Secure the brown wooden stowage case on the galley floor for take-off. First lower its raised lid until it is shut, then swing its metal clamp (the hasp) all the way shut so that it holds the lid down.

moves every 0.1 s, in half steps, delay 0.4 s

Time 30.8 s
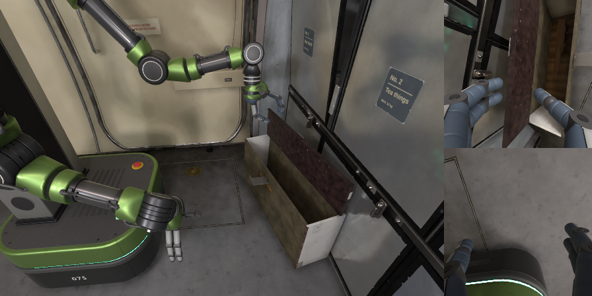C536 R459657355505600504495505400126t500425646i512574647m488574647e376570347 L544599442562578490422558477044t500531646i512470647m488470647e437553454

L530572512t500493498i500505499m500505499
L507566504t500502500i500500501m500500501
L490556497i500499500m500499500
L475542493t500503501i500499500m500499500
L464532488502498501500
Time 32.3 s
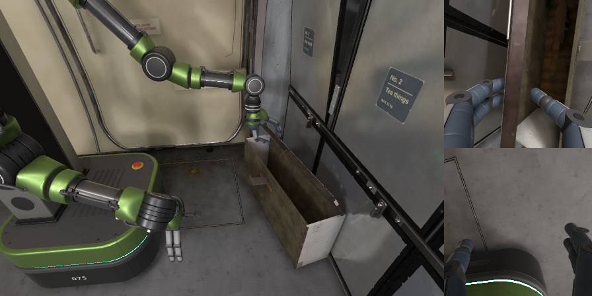C536 R459657355505600504495505400126t500425646i512574647m488574647e376570347 L544627442562578494423559477032t500525645i512476647m488476646e440551453

L477536492508498484500
L471526490507498487500
L468514489504498491500t500499500
L464512488503498495500
L468518489
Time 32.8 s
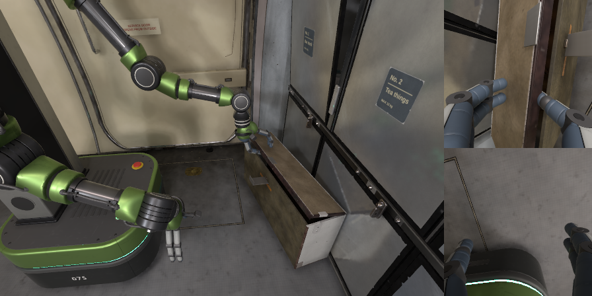C536 R459657355505600504495505400126t500425646i512574647m488574647e376570347 L538638440569572499429567479032t500526646i512476647m488476646e430558451

L475528491
L485536496
L492536498
L498524499
hold
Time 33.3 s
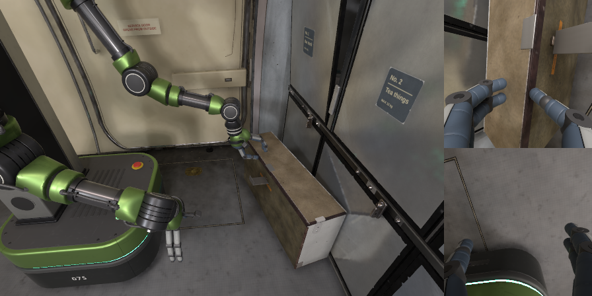C536 R459657355505600504495505400126t500425646i512574647m488574647e376570347 L532642438574568503434572480032t500525646i512476647m488476646e422562450

hold
L498504501499500502500
Lm500503500
Lm500504500
L486500496
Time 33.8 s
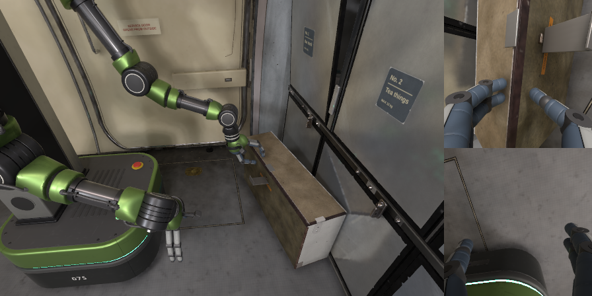C536 R459657355505600504495505400126t500425646i512574647m488574647e376570347 L530647438574567503434573480033t500525646i512476647m488475646e422562450

L467492485501500498500m500505500
L449506472m500506500
L440538460
L456566441m500505499
L481578421
L505572402m500520497
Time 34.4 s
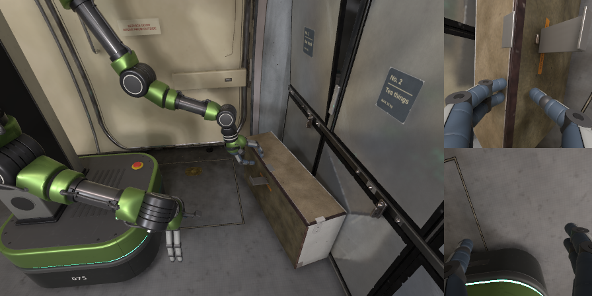C536 R459657355505600504495505400126t500425646i512574647m488574647e376570347 L527647436574567503434573481033t500525646i512476647m488475647e421563450

L519552395m500534496
L522536409m500545496
L516524438m500557494
Lm500564492
L501520488m500570488
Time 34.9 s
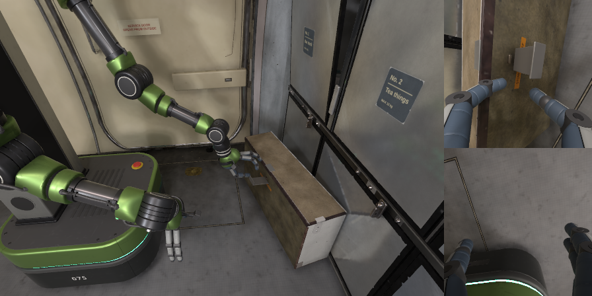C536 R458657355505600504495505400126t500425646i512574647m488574647e376570347 L523656423577563506439577480050t500525646i512476647m488440646e419563446

L499520498m500574484
L496522499m500574483
Lm500573482
Lt500494498i500505499m500523501
Lm500510502
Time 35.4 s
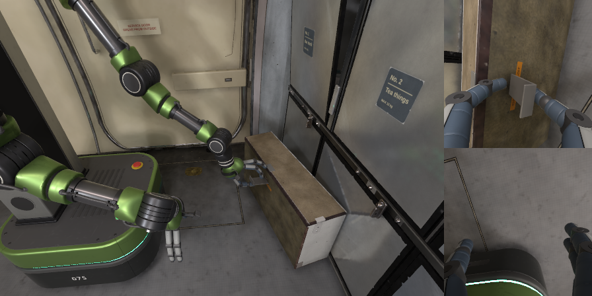C536 R458657355505600504495505400126t500425646i512574647m488574647e376570347 L526656414579561506441578479050t500525646i512476647m488439646e427558438

L496512499m500507501
L502482499m500512503
L508460500
L514448504
L519444507t500499500
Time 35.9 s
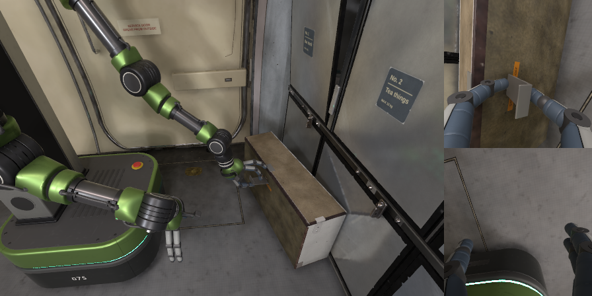C536 R458657355505600504495505400126t500425646i512574647m488574647e376570347 L525658413578562506440577480048t500520644i512479646m488432644e428557438

L522444510t500496500i500503500m500506501
L528452511t500495499i500504499m500505500
L536460512499500504500t500494499i500504499m500505500
L541470511498500506500t500494498i500505499m500506500
L543478511497500510500t500493498i500506499m500506500
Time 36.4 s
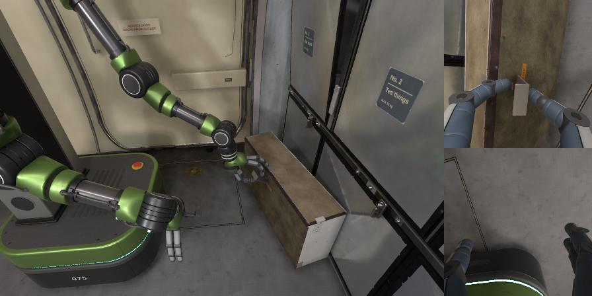C536 R459657355505600504495505400126t500425646i512574647m488574647e376570347 L527651414575566504435574480040t500520644i512480646m488445647e425559440

L537486510497500510500i500507498m500505500
L530492510498500508500t500498501i500502500m500501500
L523496508498500506500t500514503i500489502
L519498507m500522499
Lt500515502
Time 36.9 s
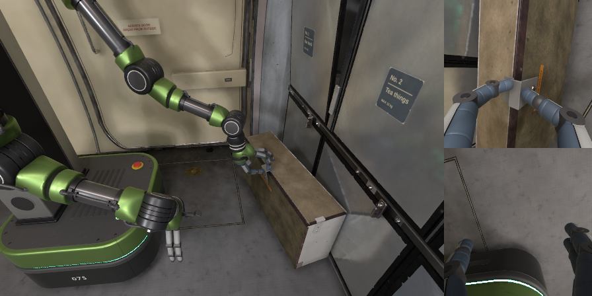C536 R459657355505600504495505400126t500425646i512574647m488574647e376570347 L534644416572569503432571480026t500513643i512486645m488453647e430557441

Lt500509501m500519499
hold
hold
L478488496t500503500i500495500m500496500
L456476493t500510500i500486500m500487500
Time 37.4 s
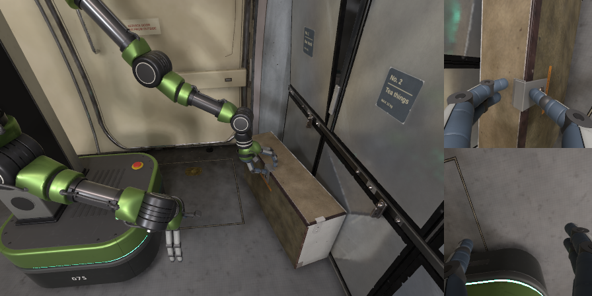C536 R459657355505600504495505400126t500425646i512574647m488574647e376570347 L539643417570572502430568479035t500526645i512477647m488471647e439551440

L426454489t500517500i500479500m500479500
L408432488t500523500i500474500m500474500
L395414491t500526500i500472500m500472500
L390406492t500528500i500476500m500474500
L398410494t500519500i500481500m500482500
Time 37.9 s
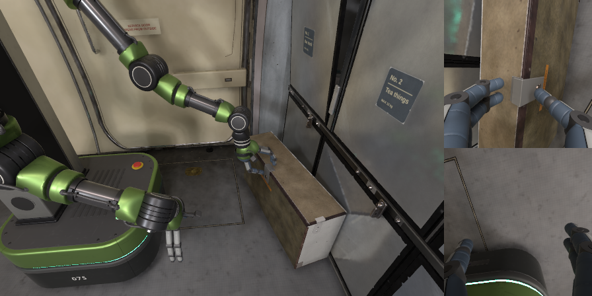C536 R459657355505600505495505400126t500425646i512574647m488574647e376570347 L535642417569572502430568479049t500534646i512469647m488469647e435554441

L413422494t500512500i500487500m500488500
L441446497t500506499i500491499m500492499
L468470498
hold
hold
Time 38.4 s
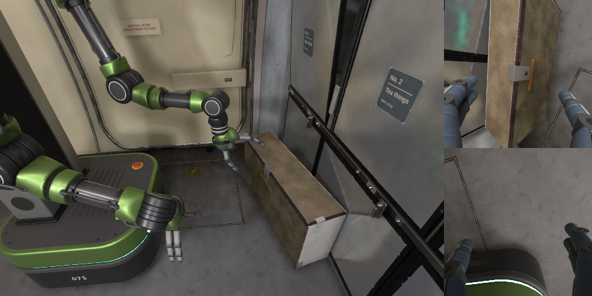C536 R459657355505600505495505400126t500425646i512574647m488574647e376570347 L515625415570572502430568479121t500571646i512432647m488432647e410567446

hold
hold
hold
hold
hold
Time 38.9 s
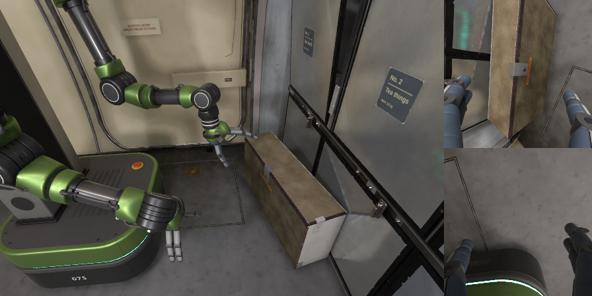C536 R459657355505600504495505400126t500425646i512574647m488574647e376570347 L510620415570572502430568479126t500575645i512426647m488426646e403569448

hold
hold
hold
hold
hold
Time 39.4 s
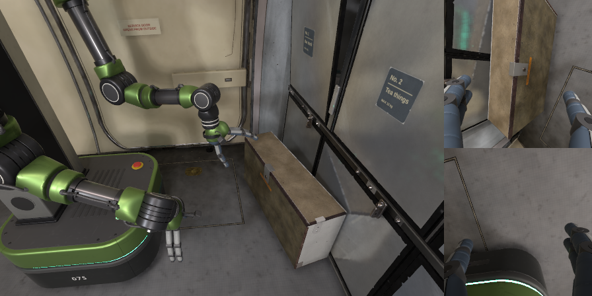C536 R459657355505600504495505400126t500425646i512574647m488574647e376570347 L510620415570572502430568479126t500575645i512426647m488426646e403569448

done
